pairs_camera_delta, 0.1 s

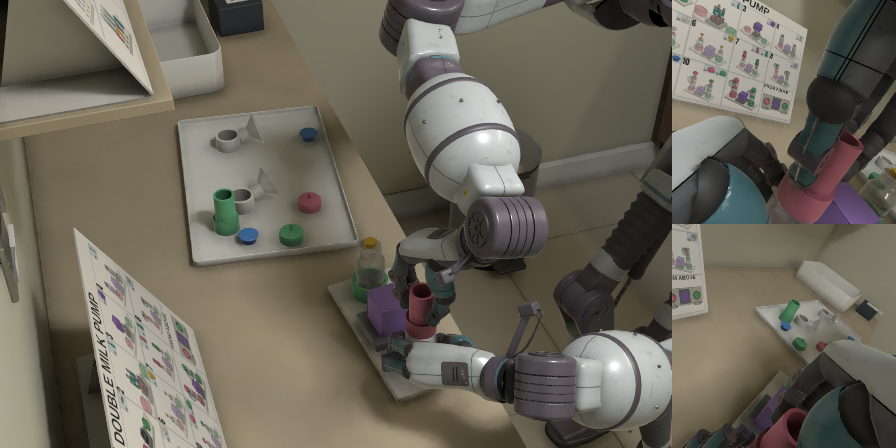R 129 121 1524, -3 77 64, -58 -53 62, 30, tips 21 33 153, 33 83 154, 9 84 154. L 132 183 1569, -14 -12 98, 98 -12 13, 41, tips 22 -28 153, 34 -89 155, 8 -89 154. Base. Camera 1213, -1 -77 -64

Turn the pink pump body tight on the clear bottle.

R: position x=+1 y=+0 z=+0 rotation rx=+0.4 ry=+0.5 rz=+0.4 grip=-15 thumb thumb_x=+2 thumb_y=+13 thumb_z=-3 index index_x=+0 index_y=-6 index_z=-1 middle middle_x=+0 middle_y=-6 middle_z=-2 | L: position x=+0 y=+0 z=+0 rotation rx=+0.1 ry=-0.2 rz=+0.1 grip=-15 thumb thumb_x=+2 thumb_y=-33 thumb_z=-10 index index_x=-2 index_y=+18 index_z=-4 middle middle_x=+0 middle_y=+17 middle_z=-5 | base forward=+0 left=+0 turn_left=+0.0
